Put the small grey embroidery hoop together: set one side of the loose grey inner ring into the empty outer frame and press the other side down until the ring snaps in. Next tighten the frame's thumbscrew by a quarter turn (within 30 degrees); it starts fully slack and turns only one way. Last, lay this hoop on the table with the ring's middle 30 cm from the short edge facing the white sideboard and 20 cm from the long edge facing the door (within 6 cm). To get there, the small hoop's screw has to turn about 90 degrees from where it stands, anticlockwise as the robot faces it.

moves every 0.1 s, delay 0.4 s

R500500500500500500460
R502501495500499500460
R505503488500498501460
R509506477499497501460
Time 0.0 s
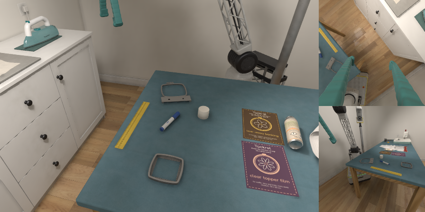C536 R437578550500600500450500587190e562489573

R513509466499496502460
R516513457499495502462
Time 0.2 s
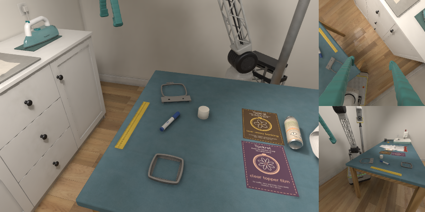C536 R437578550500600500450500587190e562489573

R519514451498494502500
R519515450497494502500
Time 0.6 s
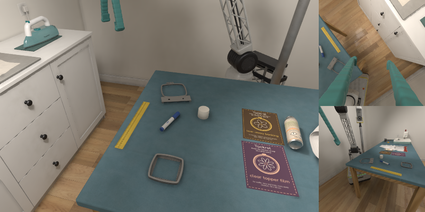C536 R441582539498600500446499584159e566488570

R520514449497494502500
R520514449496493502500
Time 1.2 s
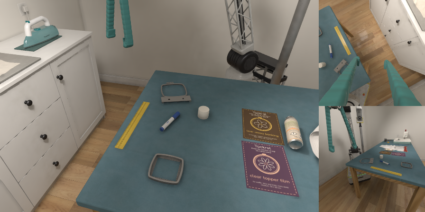C536 R453591507494600497435498576135e577484562

R519515450496493502500
R520515449496493501500
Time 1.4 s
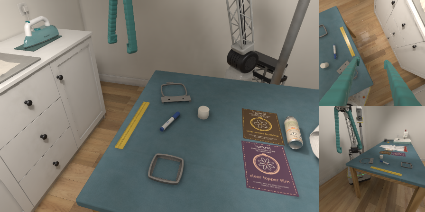C536 R458594496493600495431499573135e580484559

R519516449496494501500
R519515449496494501500
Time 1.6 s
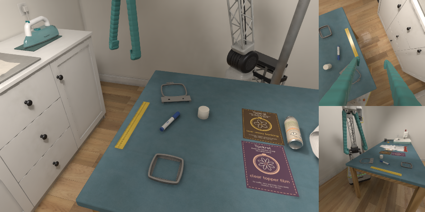C536 R461597485492599494428499570135e582484556

R519514449496493501500
R519515449496493501500
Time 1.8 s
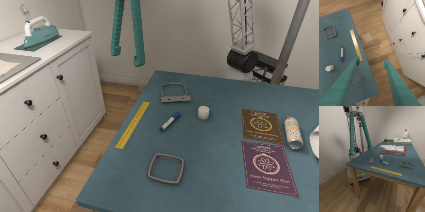C536 R467601472490599491424498565135e584484552

R519515449495493501500
R519515449495494501500
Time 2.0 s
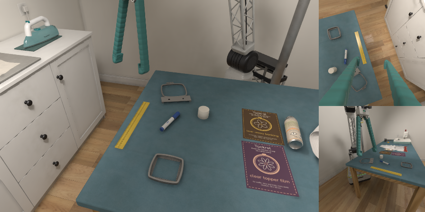C536 R470604464490599490422498563135e584484550

R519515449496494501500
R519515449496493501500
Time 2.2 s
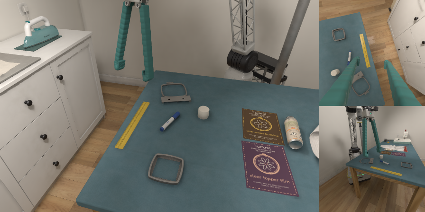C536 R475608451489599488419498558135e585485544

R519514449496493501500
R519514450495493501500
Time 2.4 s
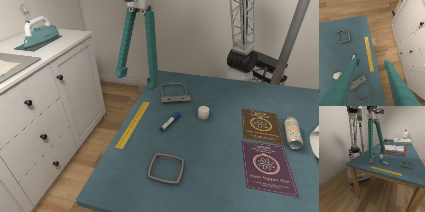C536 R479611440489598485416499555135e586486540

R519515449495494501500
R519515450496494500500
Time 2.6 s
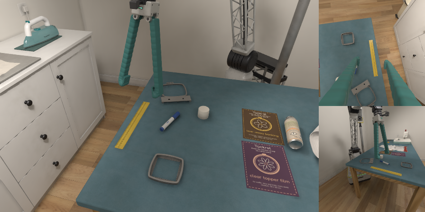C536 R483613432489598484414499552135e586487538

R519515448496493500500
R519516449496493500500
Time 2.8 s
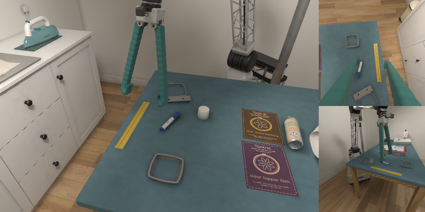C536 R487616421489598482412499548135e586488533

R519515449495494501500
R519517450495494501500
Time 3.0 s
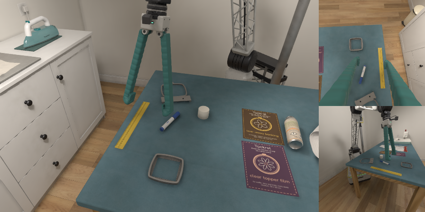C536 R491620411488597479410499544135e586490529

R519518451496493501500
R518518455496494500500
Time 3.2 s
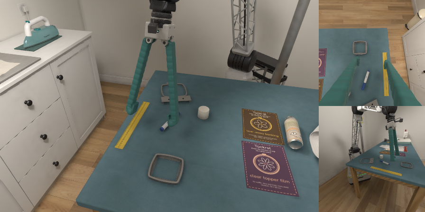C536 R496624397490597477408499538135e585494520

R515517460496495500500
R511513470496496500500
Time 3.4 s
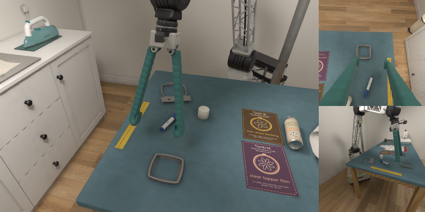C536 R499626389490596475407499535135e585495517

R508511479497497500500
R504506488
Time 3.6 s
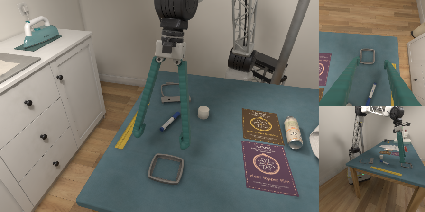C536 R503630379490596473405499531135e585497512

R502504493498499500500
hold
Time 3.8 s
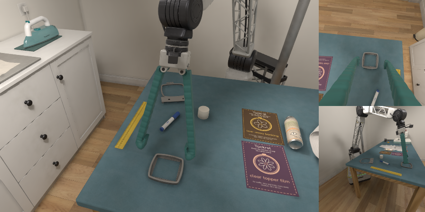C536 R506634371491595471404499528135e584500507

R501500499
hold
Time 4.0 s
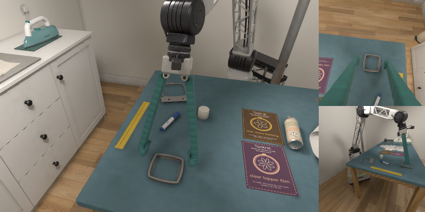C536 R508636367491595470404499526135e584502504

hold
hold
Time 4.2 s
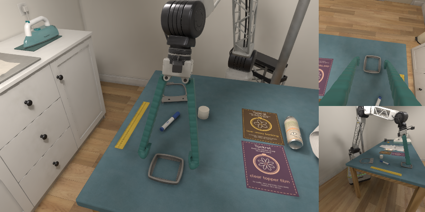C536 R508636366491595469403500526135e584502503

R499506502500500500489
R498513503
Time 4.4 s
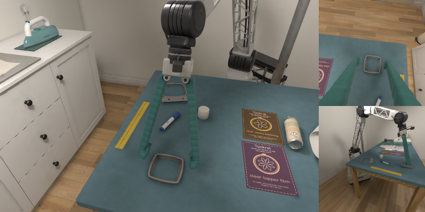C536 R508636366491595469403500526135e584502504

R497519504
R498519504
R498516502
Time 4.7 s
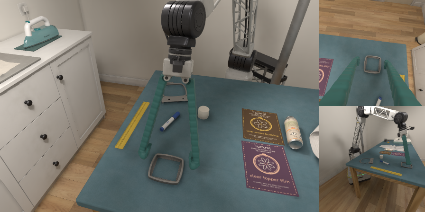C536 R508637366491595468403500526135e584502504

R500513501
R500508500
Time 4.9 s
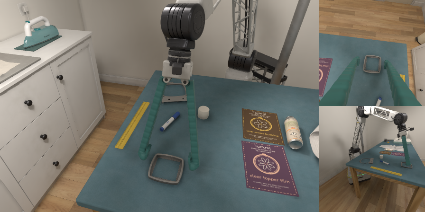C536 R508639367492595469403500526135e584502503

R500505500
hold
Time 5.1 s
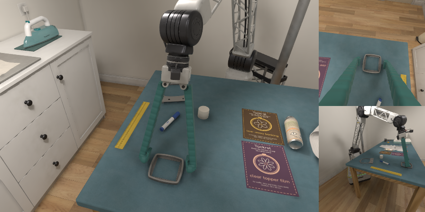C536 R507643367492595468403500526124e583503503

hold
R500499501500500500477
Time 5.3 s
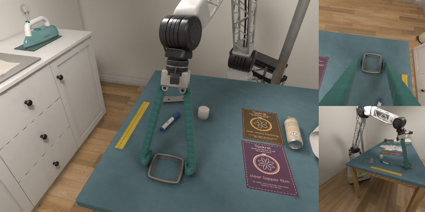C536 R507646368492595469403500526124e582503502

hold
R500500500
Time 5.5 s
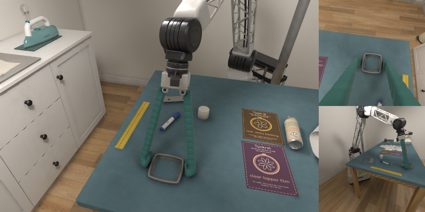C536 R507648367492595469403500526124e582504502

hold
hold
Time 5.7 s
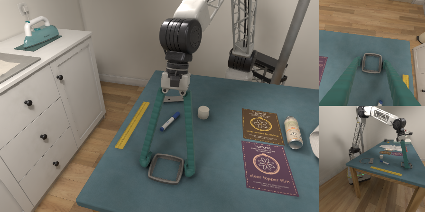C536 R507648368491595469403500526124e582504502

hold
hold
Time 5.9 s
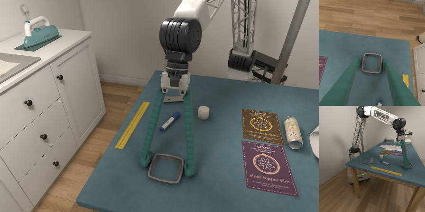C536 R507647368492595469403500526123e582503502

hold
hold
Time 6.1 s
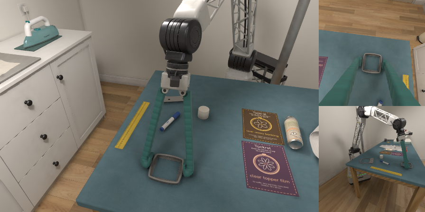C536 R507648368492595469403500526111e582504502

hold
R500492501
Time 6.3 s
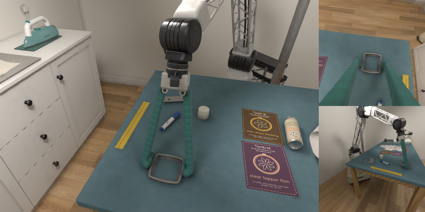C536 R507648368492595469403500526110e582504502

R500482503
R501469507
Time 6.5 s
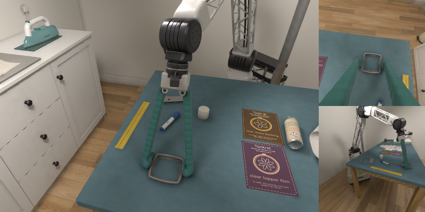C536 R507648368492595469403500526109e582504502

R501463512501499500500
R503464525501498499500
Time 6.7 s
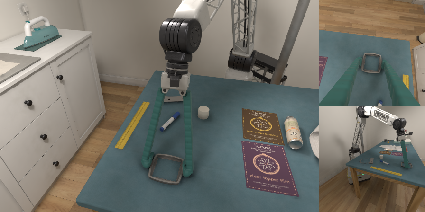C536 R507647368492595469403500526109e582503502

R504472539502497499500
R505484550502496499500
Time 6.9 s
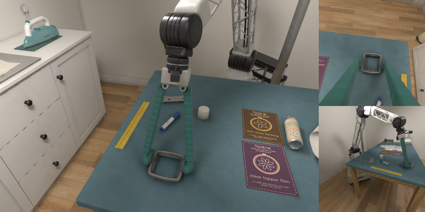C536 R507643368491594468403500526109e583503503

R506494554503495499500
R506499555503495499500
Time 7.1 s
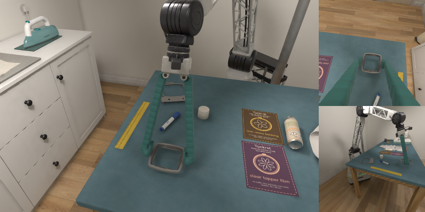C536 R507635371491595469403499525109e584500507

R505500556504496499500
R506500555504496499500
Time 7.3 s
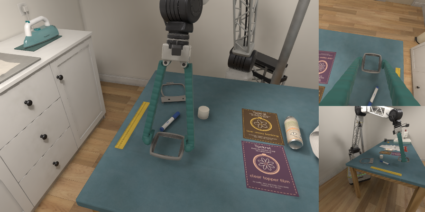C536 R508629381492595469403500522109e587496513

R506500555504496499500
R506499555504495499500
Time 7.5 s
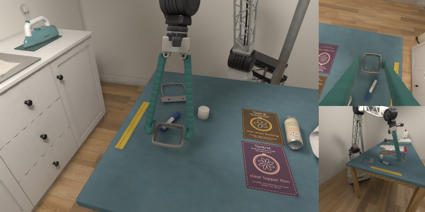C536 R510629395494595469402500518109e590490525

R505500555504495499500
R505500555504496500500
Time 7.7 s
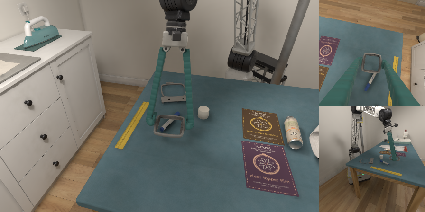C536 R511629407496595470401500515109e593486532

R506500555504496500500
R506500555505496500500
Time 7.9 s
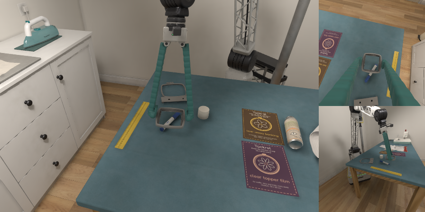C536 R512629415496595471401500513109e594485536

R506500555505495499500
R506500555504495499500
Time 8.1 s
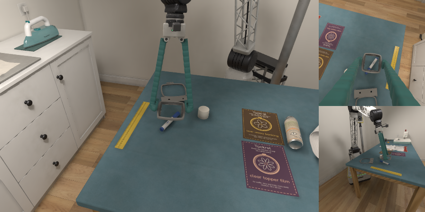C536 R513629430498596472400500509109e598481546

R505500556504496500500
R505500556504496500500
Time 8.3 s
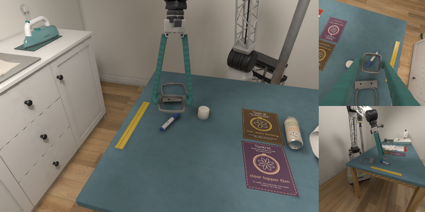C536 R514629438498596473400500506109e600480550

R505502555505496500500
R505507554505496500500
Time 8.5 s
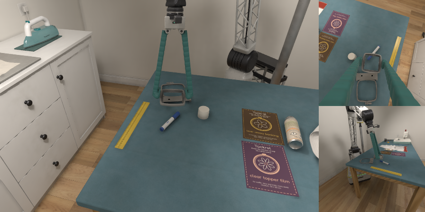C536 R516629453500597474400500502109e605477558

R506512552505496500500
R505517544504496500500
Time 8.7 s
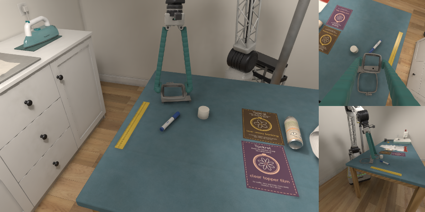C536 R517629465500597475400500499109e609476564

R503519534504497500500
R502518523
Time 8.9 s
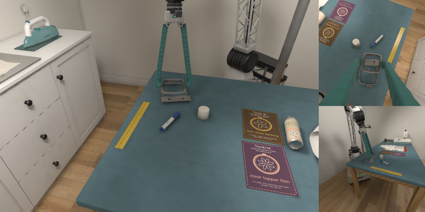C536 R517630473501597476400500497109e611475566

R501514514503499500500
R500508508
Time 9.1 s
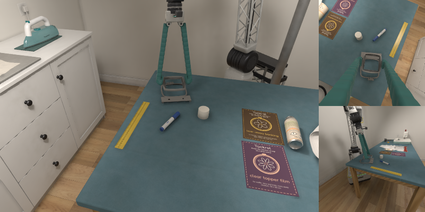C536 R519633484501597478400500494109e614475570

R500504504
R501502502
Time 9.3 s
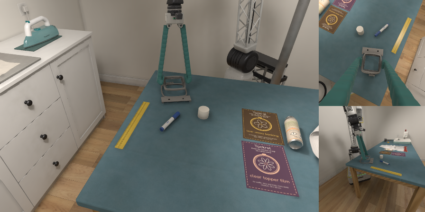C536 R519638491502598480400501492109e614474572

hold
hold
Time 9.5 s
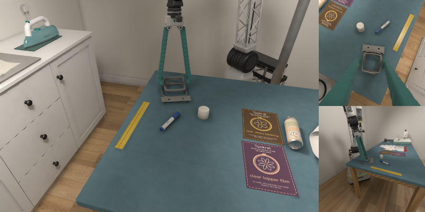C536 R519639493502598481400501491109e614474572

hold
hold
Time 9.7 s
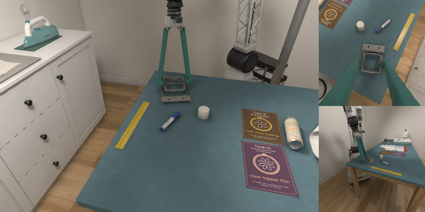C536 R519640493502598481400501491109e613474572

R500503496499499500500
R500507493
R500509493
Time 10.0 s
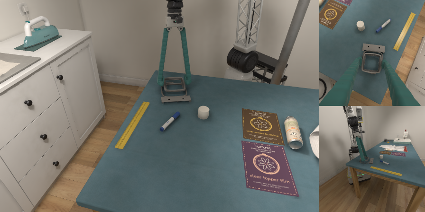C536 R520640493502598481400500491109e614474572

R499507496
R499507498499500501500
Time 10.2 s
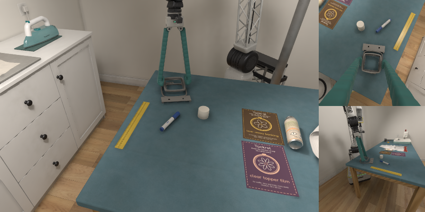C536 R520641493502598481400500491109e613474572

R500507499
R500505500
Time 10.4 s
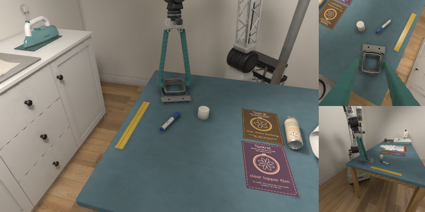C536 R520642492502598481400501490109e612475571

R500503500500500500510
R500502500
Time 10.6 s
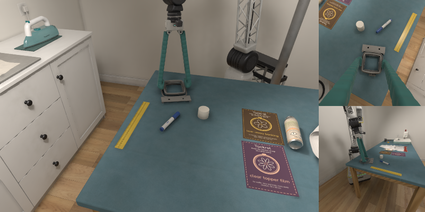C536 R519644491502598481400500490109e611475570

hold
hold
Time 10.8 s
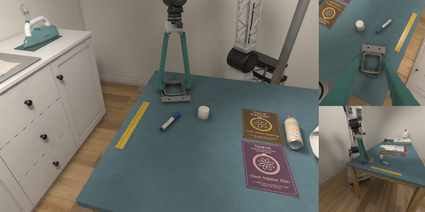C536 R519645491502598480400500490109e611475570

hold
hold
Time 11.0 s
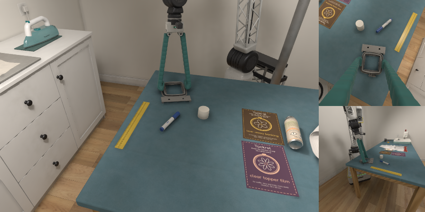C536 R519646491502598480400500490109e611475570

hold
hold
